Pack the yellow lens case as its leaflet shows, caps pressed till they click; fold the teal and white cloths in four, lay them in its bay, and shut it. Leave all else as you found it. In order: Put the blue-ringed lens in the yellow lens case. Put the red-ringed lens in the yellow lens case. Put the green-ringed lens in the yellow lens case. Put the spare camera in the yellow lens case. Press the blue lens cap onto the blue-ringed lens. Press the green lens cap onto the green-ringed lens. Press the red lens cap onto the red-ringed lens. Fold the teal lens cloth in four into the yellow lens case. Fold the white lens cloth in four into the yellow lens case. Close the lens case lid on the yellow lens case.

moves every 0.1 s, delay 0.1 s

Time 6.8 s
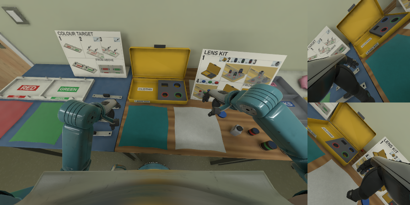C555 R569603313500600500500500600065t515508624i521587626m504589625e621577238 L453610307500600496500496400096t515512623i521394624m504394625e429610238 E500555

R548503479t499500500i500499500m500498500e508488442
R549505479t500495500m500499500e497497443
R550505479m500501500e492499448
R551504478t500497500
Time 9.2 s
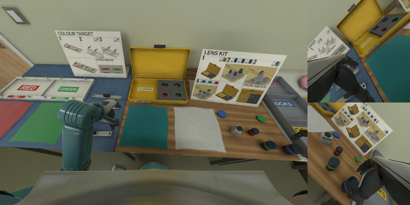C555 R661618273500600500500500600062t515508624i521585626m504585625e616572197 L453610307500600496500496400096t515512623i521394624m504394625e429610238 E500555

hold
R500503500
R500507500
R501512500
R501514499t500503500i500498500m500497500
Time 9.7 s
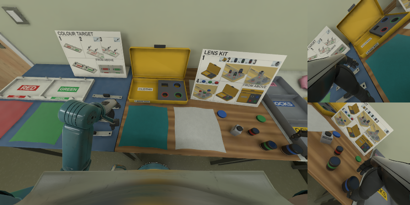C555 R661620273500600500500500600062t515508624i521585626m504585625e615573198 L453610307500600496500496400096t515512623i521394624m504394625e429610238 E500555

R500513499t500505500i500496500m500495500
R500509500i500496500m500496500
R500505500t500503500i500498500m500499500
Rt500511499i500493499m500496499
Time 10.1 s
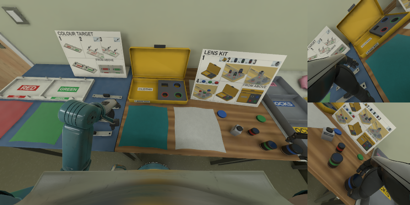C555 R661624273500600500500500600054t515513625i521582626m504581625e615575198 L453610307500600496500496400096t515512623i521394624m504394625e429610238 E500555

Rt500503500i500498500m500498500
Rt500509499i500493499m500495499
Rt500501500i500496500m500496500
Rt500503500i500495500m500492500
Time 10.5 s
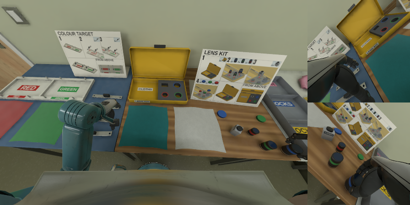C555 R661625273500600500500500600041t515520624i521576625m504577625e615575198 L453610307500600496500496400096t515512623i521394624m504394625e429610238 E500555

Rt500499500i500501500m500501500
Rt501510498i500495499m500499499
Rt501522495i500488498m500496499
Rt502527492i499483496m500491498
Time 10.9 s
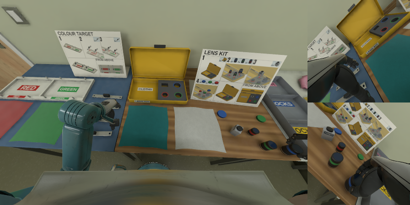C555 R661625273500600500500500600038t516522624i521574625m504576625e615575198 L453610307500600496500496400096t515512623i521394624m504394625e429610238 E500555

Rt502525493i499483496
Rt502523494m500490498
Rt501517496i500487497m501492498
Rt501518496
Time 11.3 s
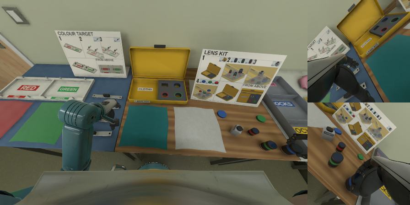C555 R661625273500600500500500600036t516523624i521573625m504575625e615575198 L453610307500600496500496400096t515512623i521394624m504394625e429610238 E500555

R500499500i499488498
R500495500
R500489500
R499478501
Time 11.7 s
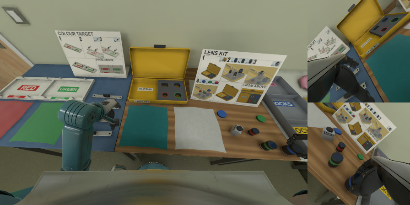C555 R661623273500600500500500600036t515522624i521573625m504575625e615574198 L453610307500600496500496400096t515512623i521394624m504394625e429610238 E500555

R496468502
R484467510t501522494i500486497m500492498
R470471518t502525493i499484496m500491498
R460478524500501500500t502527491i499483495m500490497e501495496
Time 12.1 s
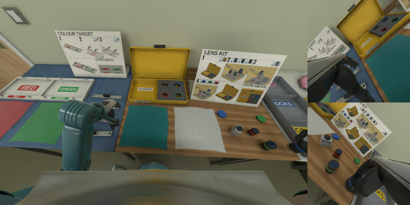C555 R656611276500600500500500600036t515522624i521572625m504575625e616571196 L453610307500600496500496400096t515512623i521394624m504394625e429610238 E500555

R456485527e502496500
R455491528
R455493529t502527492
R454495529
